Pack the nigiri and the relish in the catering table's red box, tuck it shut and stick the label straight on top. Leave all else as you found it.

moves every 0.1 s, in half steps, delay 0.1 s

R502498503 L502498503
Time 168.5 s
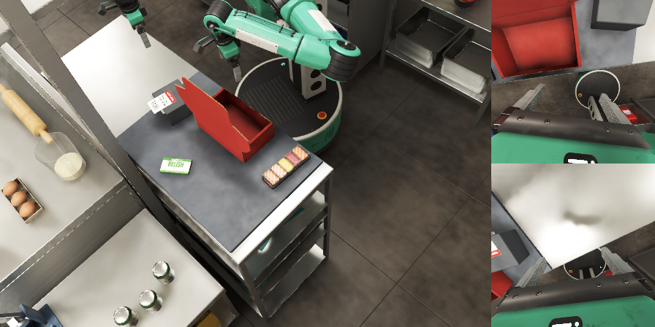C559 R368782558500600499456501590110e358741650 L451780508499600500457500590110e536750477

R501496502 L501494504
R501486502e500490497 L500486503e497486500
R501474504e500478497 L500474503e497474500
R501462504e500466497 L502462503e500464500
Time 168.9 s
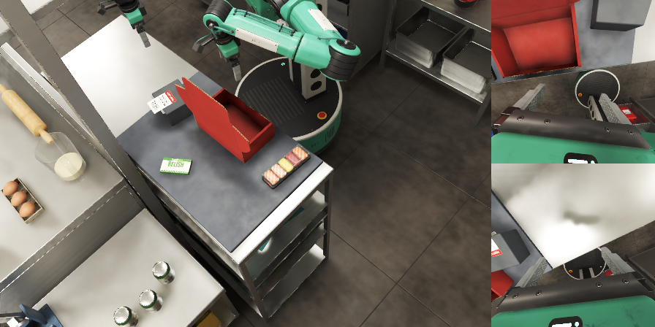C559 R368780558500600499456500590110e358740650 L451778508499600500457500590110e536749477

R501454504e500460497 L502454503e498456501
R501444502e502454496 L501444502e497450500
R501446502e502454496 L500446503e497450500
R502452503e502456496 L501452504e497454500
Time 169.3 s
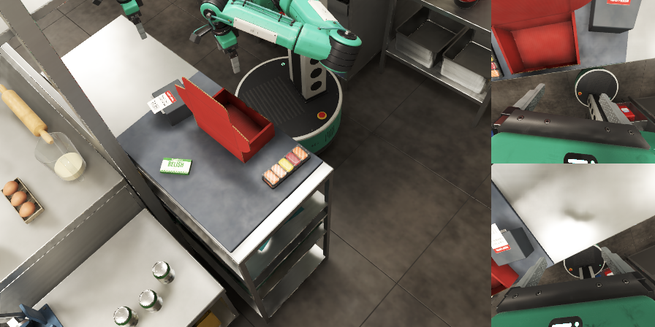C559 R368772558500600499456501590110e358731650 L451769508499600500457500590110e536740477

R501458504e500460497 L502456503e497458500
R501456504e500460497 L502456503e499456498
R501454502e500458497 L500454503e497454500
R502458503e500460497 L500458503e497456500
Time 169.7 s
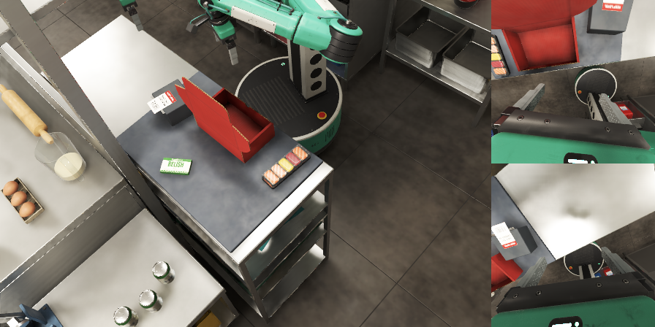C559 R368762558500600499456500590110e358722650 L451760508499600500457500590110e536731477

R501458504e500462497 L502458503e500456500
R500456503e500460497 L502456503e500456500
R501456502e500458497 L501454504e497456500
R502456503e500458497 L501454504e497456500
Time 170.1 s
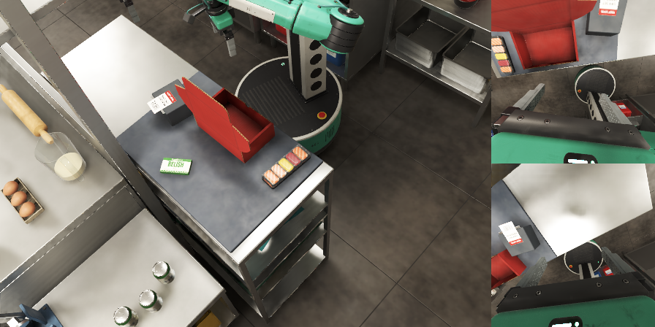C559 R368752558500600499456501590110e358713650 L451750508499600500457500590110e536721477

R501456504e500460497 L501456502e497456500
R501454504e500460497 L501456502e498456501
R502458503e500462497 L501458504e497458500
R502458503e500462497 L501458504e497458500
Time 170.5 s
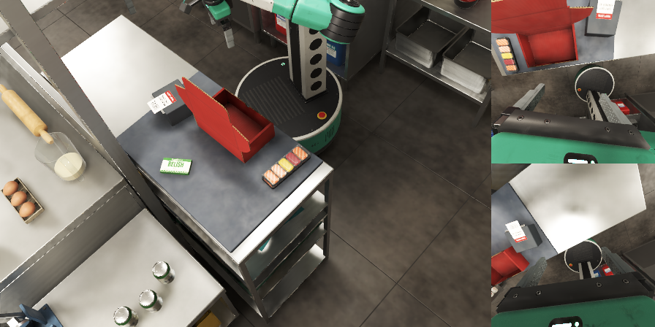C559 R368743558500600499456500590110e358704650 L451741508499600500457500590110e536713477

R501462502e500462497 L502462503e499458498
R500470503e498466497 L502470503e500462500
R501482504 L501480504
R501494504 L500492503
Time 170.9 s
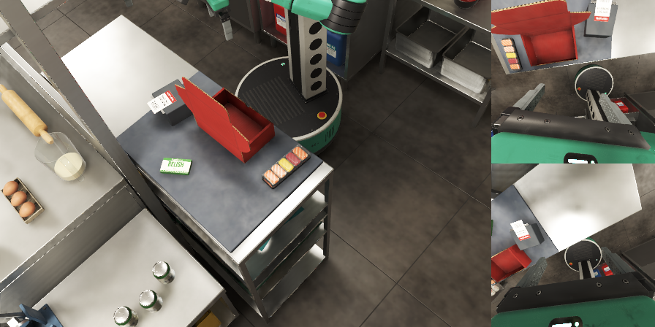C559 R368736558500600499456500590110e358695650 L451734508499600500457500590110e536704477

hold
hold
hold
hold
B500501502
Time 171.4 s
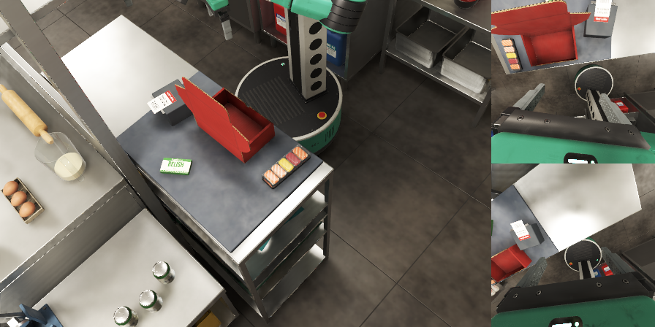C559 R368736558500600500456500590110e358695650 L451734508499600500457500590110e536703477

B501504510
B502508521
B502513533
B502518544
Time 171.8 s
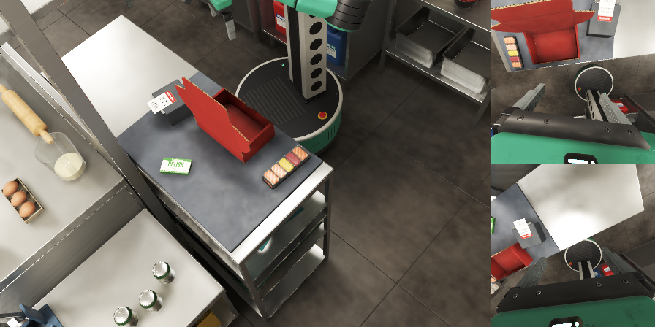C559 R370736554500600499454501589110e358695645 L455733506499600500454500589110e541704477

B503523554
B504526562
B504528570
B504530575
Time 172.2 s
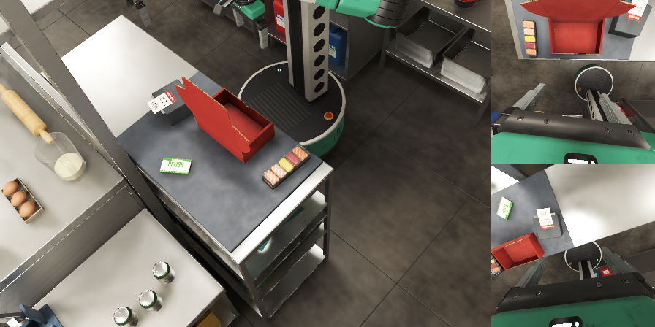C559 R388736527500600499441501581110e361695616 L478734492499600500441500581110e567704478

B504532579
B504533580
B504533580
B504532578
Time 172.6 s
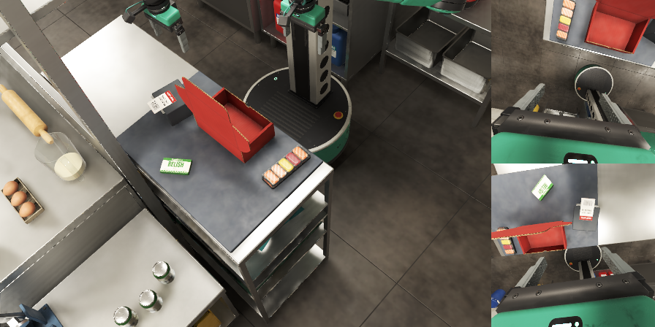C559 R419736493500600500424500565110e373695574 L515734480499600500424500565110e605704486

B503530574
L498496507 B503528567
B503524559
B503520551
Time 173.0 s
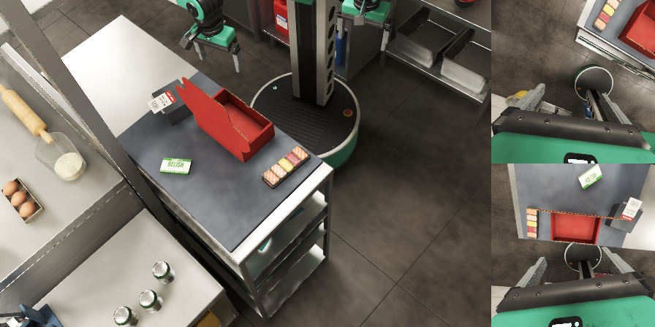C559 R456736469500600500412500547110e394695538 L553734477499600500412499547110e639703502

B503516541
B502512529
B501507517
hold
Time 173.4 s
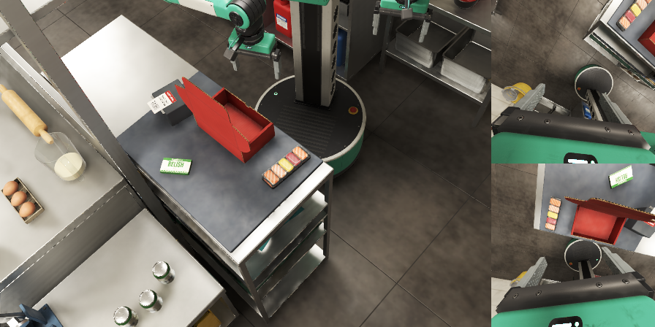C559 R479736459500600500407500536110e408695520 L574734479499600500407499536110e656703515

hold
hold
hold
hold
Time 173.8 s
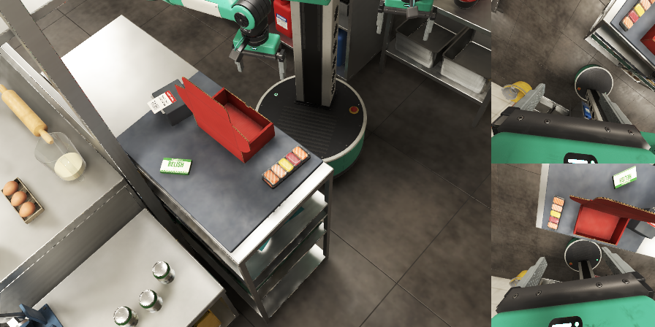C559 R481736459500600500406500535110e410695518 L575733480500600499406500535110e658703516

hold
hold
hold
R501520494500502500497
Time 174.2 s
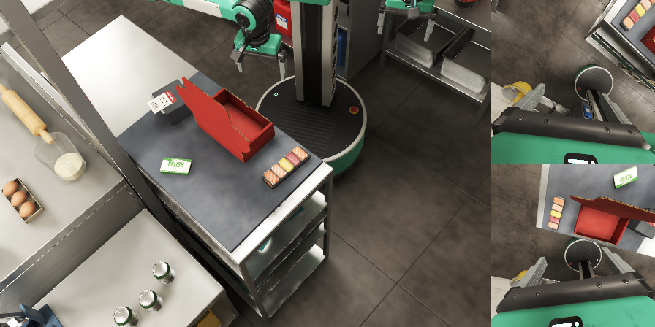C559 R481736458500600500406500535110e410695518 L576734479499600500406500535110e658704516

R506544482500504500493
R513574467500510500500
R515594458500516500495
R515608455500524500500
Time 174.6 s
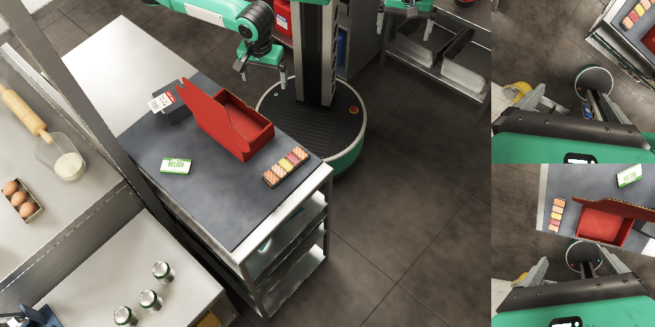C559 R482742456500600500407500537103e412699516 L575733480500600499406500535110e658703516

R515610455498528501495
R517610456497530500500
R517610456499532498495
R514610456500532500500
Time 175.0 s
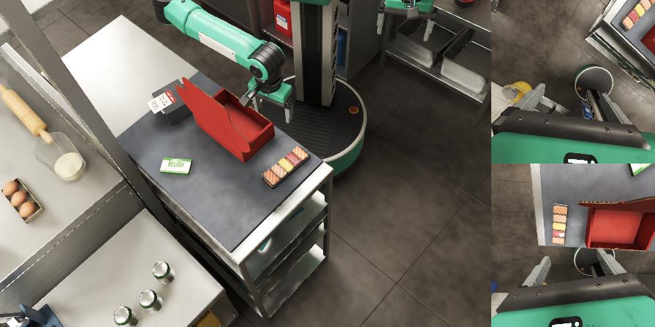C559 R486768444500600500417500555093e420712510 L576734479500600500406500535110e658703516

R514610459498530501496
R514610463497526500500
R511606469497520500500
R507584479497512500500
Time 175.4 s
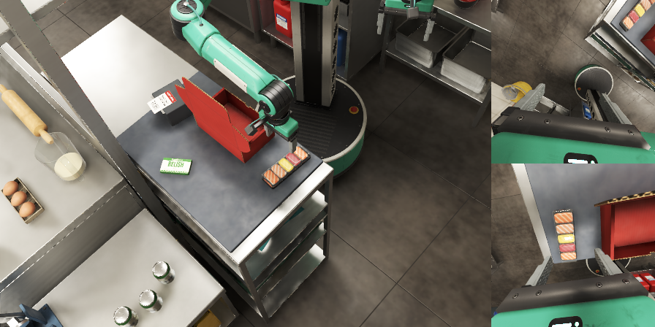C559 R489792435500600501430500572084e431725507 L576734479499600500406500535110e658703516

R503558490497506500500
R499528498
hold
R500496503500500500500
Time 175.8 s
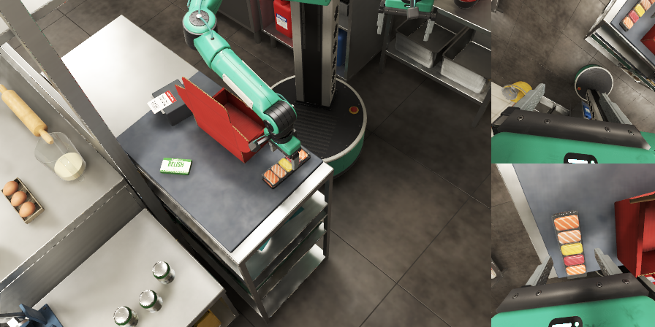C559 R490806431500600500435500576084e436733506 L576734479499600500406500535110e658703516

L500498503
R500498503
hold
hold
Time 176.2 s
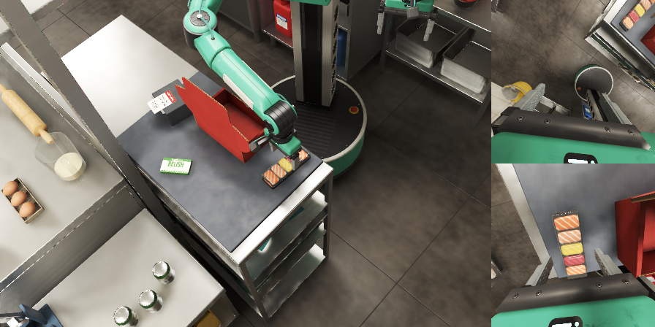C559 R491806431500600500435500576084e436733506 L576734479499600500406500535110e658703516

R498496504
R498496507
hold
hold
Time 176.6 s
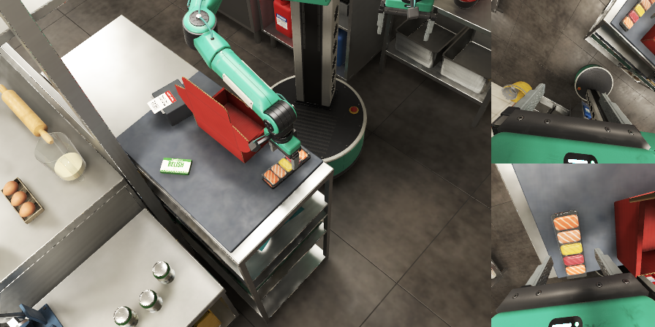C559 R490806432500600500435500576084e436733506 L576734479499600500406500535110e658703516

hold
R501516502
R501536502
R500548503500502500500
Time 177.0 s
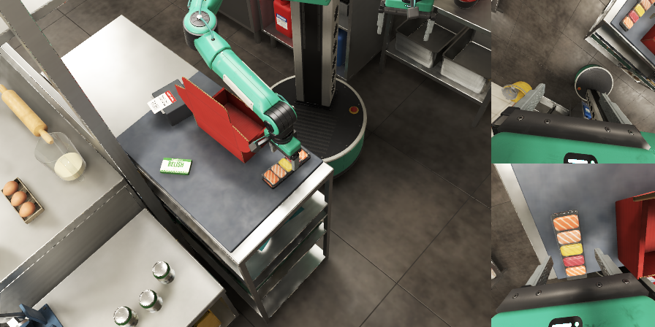C559 R491808432500600500435500576084e436734506 L576734479499600500406500535110e658703516

R497546502
R498538504
R498524504
R501512504
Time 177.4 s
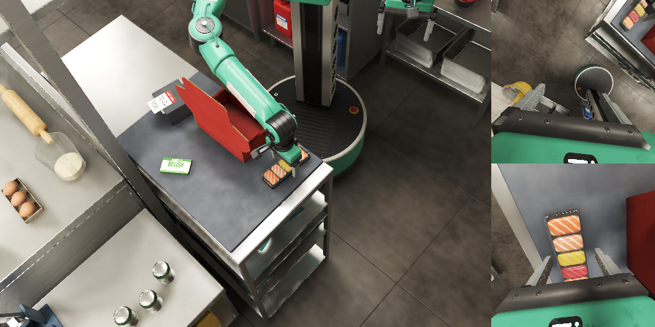C559 R491817432500600500435500576084e439740506 L576734479499600500406500535110e658703516

hold
hold
R498496501500500500469
hold
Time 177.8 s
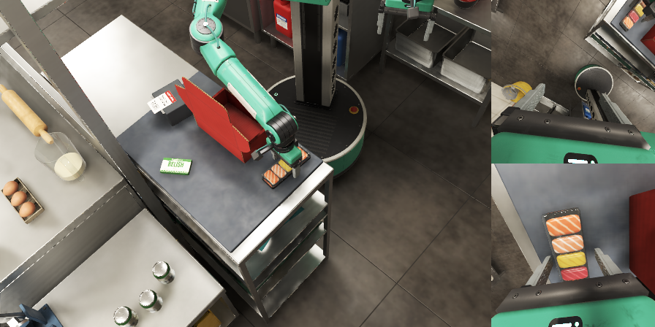C559 R491819432500600500435500576084e439741506 L576734479499600500406500535110e658703516

hold
R498498504
hold
R498498504500500500495
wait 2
R499476506500506500500
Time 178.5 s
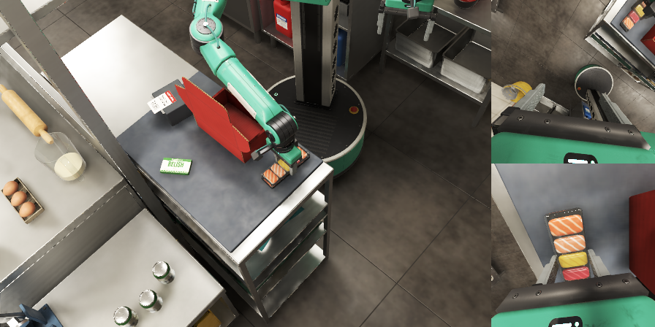C559 R491818432500600500435500576057e439741506 L576734479499600500406500535110e658703516

R499452511500516500500
R499426521498528501500
R496412534500538500500
R495410542500544500500
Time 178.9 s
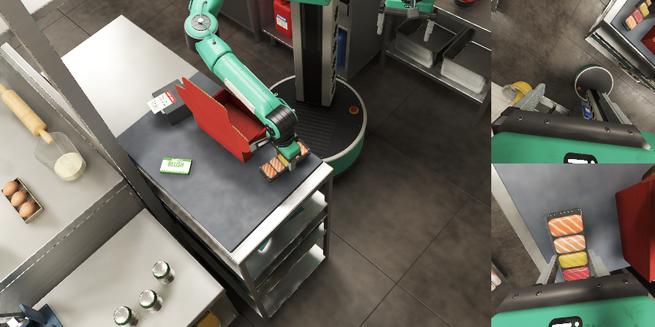C559 R491812433500600500442500581057e435736506 L576734479499600500406500535110e658703516

R491420547500548500500e457450506
R483434549500548500500e452452510
R470444549500548500500
R460454549502548499500
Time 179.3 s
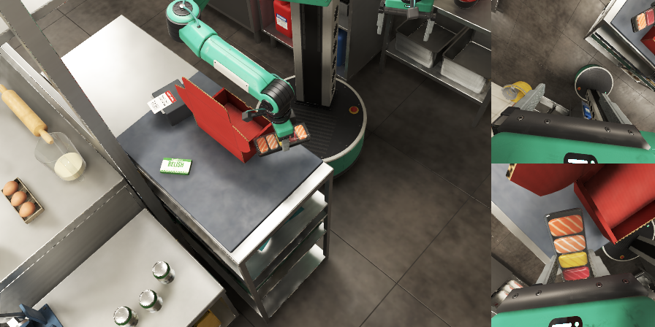C559 R489794442500600499475501597057e424724508 L576734479499600500406500535110e658704516

R453466550502548499500
R447476549501548502500
R441484548501548502500
R439492548500548500500
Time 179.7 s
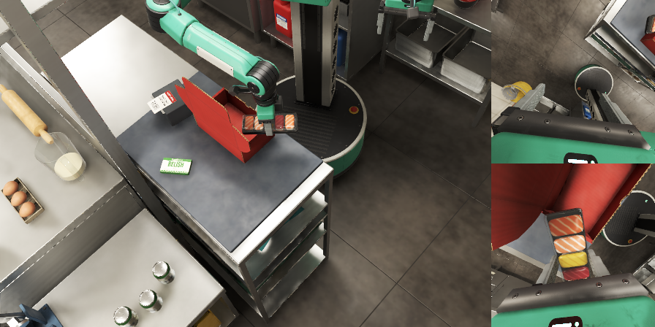C559 R480787452500600500510500600057e410718514 L576734479499600500406500535110e658704516

R437498549500548500500
R434504552500548500500
R429508553500548500500
R426516555500546500500
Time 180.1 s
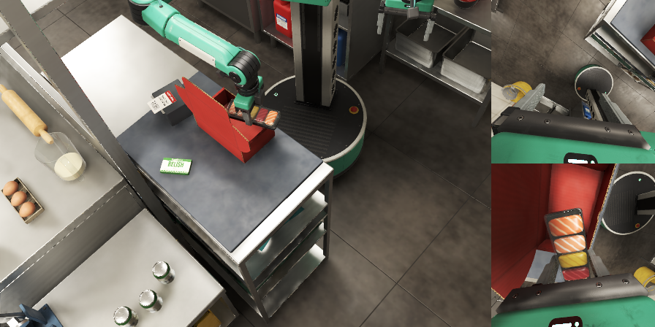C559 R467787462500600499544501590057e396717522 L576734479499600500406500535110e658704516

R426522555501542502500
R442526546501532502500
R461522531500520500500
R481512518500510500500
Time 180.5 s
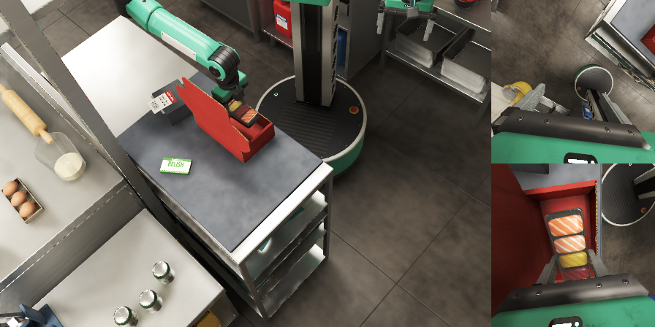C559 R452791472500600500569501573057e383718533 L576733479499600500406500535110e658704516

hold
R500498503
hold
R498502501
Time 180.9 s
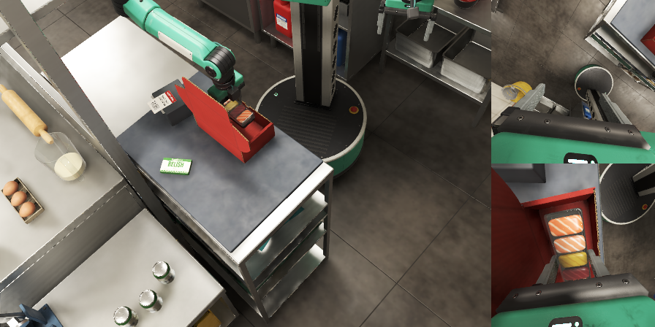C559 R450793474500600500572500570057e381719535 L576734479499600500406500535110e658704516

R498520501
R500542500502498499500
R500564500
R500576503e511534489
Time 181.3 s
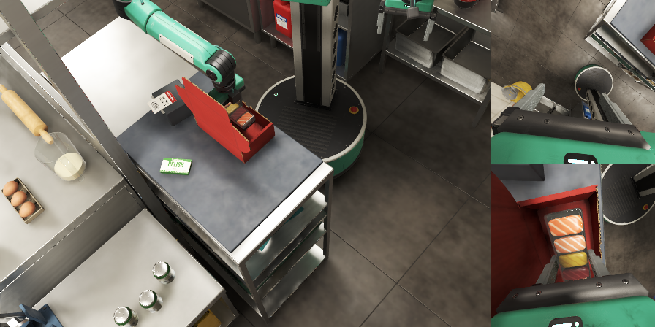C559 R450798474500600500571500570057e382722534 L576734479499600500406500535110e658704516

R500574503e508536494
R500562503e509532493
R500544503e508528497
R498530504e506518495
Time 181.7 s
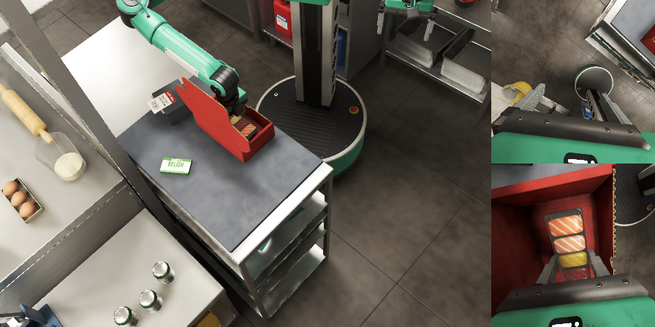C559 R450813474500600501571499570057e384729532 L576733479500600499406500535110e658704516

R500512503e503508498
R498504504500500500517
hold
hold
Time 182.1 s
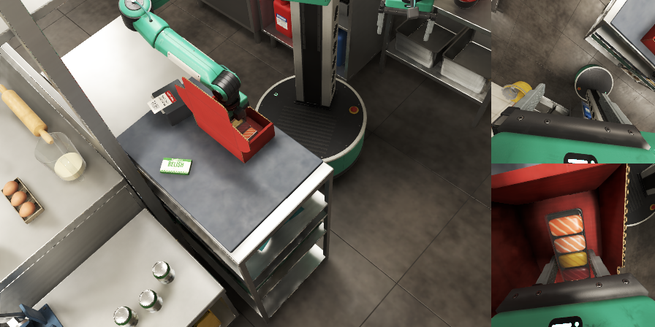C559 R450818474500600501571500570058e384732532 L576733479499600500406500535110e658704516

hold
hold
hold
R492478509
R483456521
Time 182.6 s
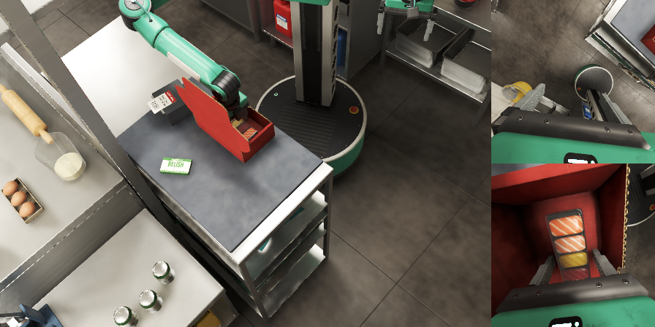C559 R450817474500600501571499570074e384732532 L576734479499600500406500535110e658704516

R469430535
R459414548
R448408556
R443410560500498500500
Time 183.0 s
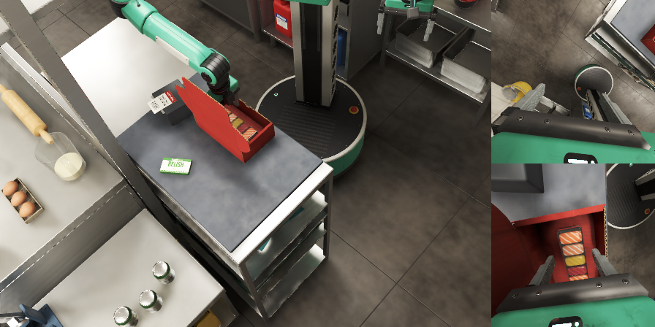C559 R443802481500600500571500570074e377724539 L576734479499600500406500535110e658704516

R440412562500494500500e451454577
R437416565500494500500e453454585
R432420566502492499500
R429422565503490500503
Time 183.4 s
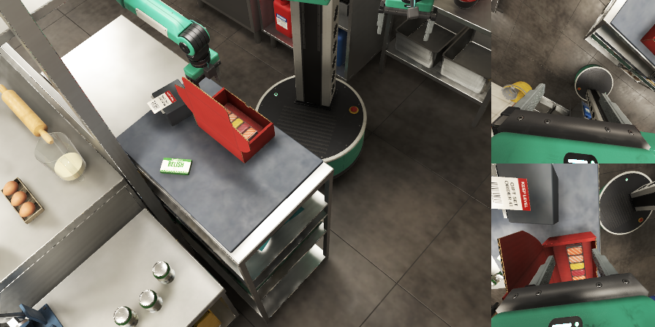C559 R430784494500600499569501573074e366714556 L576734479499600500406500535110e658704516

R427424565501488502500
R422428563501486502500
R417432563502486499500
R412436556502486499500e481494599
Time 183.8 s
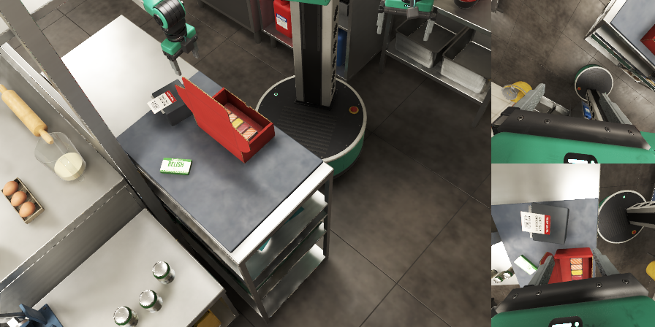C559 R417771506500600499563501578077e358710578 L576734479499600500406500535110e658704516

R402450541503484500500e487496587
R397468517501482502500
R412504475500482500500
R435536437500482500500
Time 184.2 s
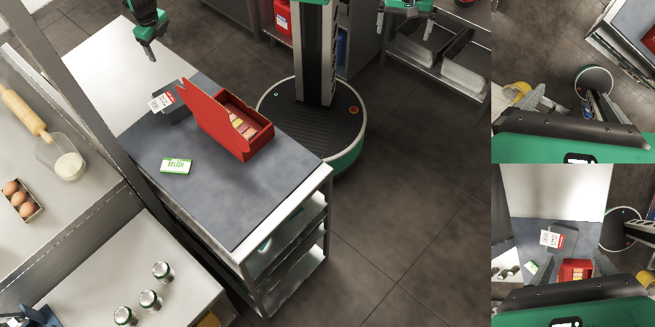C559 R394760513500600499552500586077e354710597 L576733480499600499406500535110e658704516

R465558410501482502500
R486564401501482502500
R502566399500484500500e521506397
R508566400498484501503
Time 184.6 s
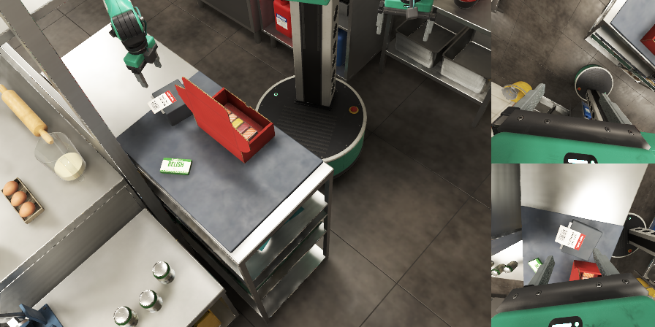C559 R387772495501600501540499592077e356713585 L575734479500600500406500535110e658704516

R515564399498484501500
R518566400498484501500
R522566399497486500500
R524566400497486500500
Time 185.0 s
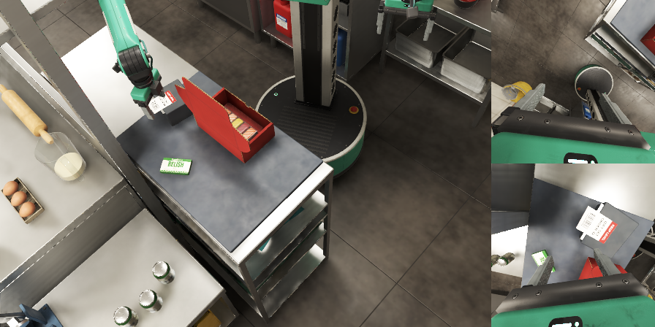C559 R390784476500600501531499595080e362716564 L575733479500600499406500535110e658704516

R526566401498486501500
R528566402498486501500
R528566407497488500500
R527566415497490500500
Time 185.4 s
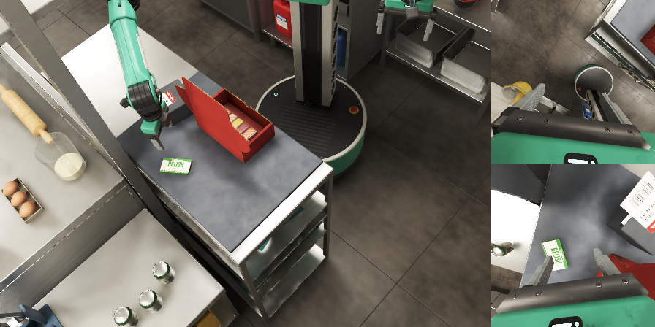C559 R394798455500600501521499598080e373724544 L576734479500600499406500535110e658704516

R522556434
R515540458497496502500
R507520479
hold
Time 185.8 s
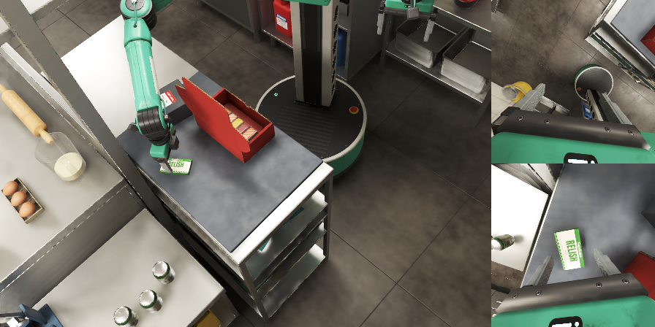C559 R399810440500600501516499599080e386732531 L576734479499600500406500535110e658704516

hold
hold
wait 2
R501500502
hold
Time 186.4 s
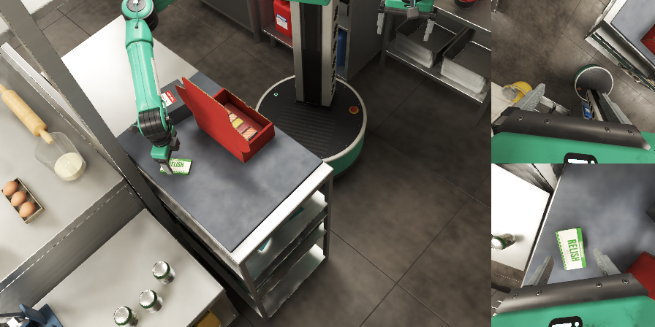C559 R399810440500600500516500599080e387733530 L576734479499600500406500535110e658704516

R501498502
hold
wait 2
R498512501
R498526501
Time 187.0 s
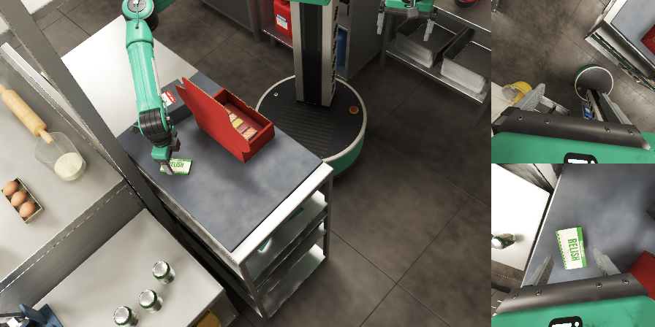C559 R399810439500600500516500599080e387733529 L576734479499600500406500535110e658704516

R498532501
R500526500500502500500
R501522502
R500518503
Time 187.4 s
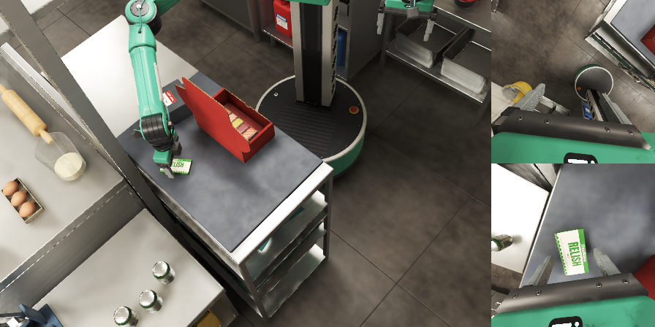C559 R399816439500600500516500599080e389736528 L576734479499600500406500535110e658704516

R498510504
hold
hold
R500498503499500498469
